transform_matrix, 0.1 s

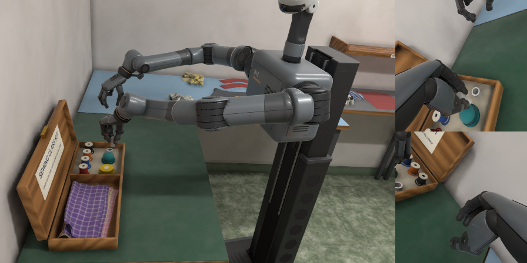R 600 -444 944, 0 -1 -100, 98 20 0, 34, tips 17 22 124, 26 72 125, 6 72 125, -13 40 67. L 615 -206 904, 1 0 -100, -64 77 0, 7, tips 16 -35 124, 25 -59 125, 6 -58 125, -14 -43 56. Camera 715 984 1625, -31 -82 -48, -95 29 12
right matrix: -0.204 0.979 0.001 0.600 0.979 0.204 -0.012 -0.444 -0.012 -0.001 -1.000 0.944; gripper: 0.034; thumb: 0.017 0.022 0.124; index: 0.026 0.072 0.125; middle: 0.006 0.072 0.125; ring: -0.013 0.040 0.067
left matrix: -0.765 -0.643 0.008 0.615 -0.643 0.765 0.002 -0.206 -0.007 -0.003 -1.000 0.904; gripper: 0.007; thumb: 0.016 -0.035 0.124; index: 0.025 -0.059 0.125; middle: 0.006 -0.058 0.125; ring: -0.014 -0.043 0.056

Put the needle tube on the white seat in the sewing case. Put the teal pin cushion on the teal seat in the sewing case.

right matrix: -0.204 0.979 0.001 0.600 0.979 0.204 -0.011 -0.444 -0.011 -0.001 -1.000 0.944
left matrix: -0.765 -0.644 0.011 0.620 -0.644 0.765 0.001 -0.221 -0.009 -0.006 -1.000 0.900; gripper: 0.000; thumb: 0.019 -0.048 0.121; index: 0.024 -0.049 0.122; middle: 0.006 -0.055 0.123; ring: -0.013 -0.042 0.056
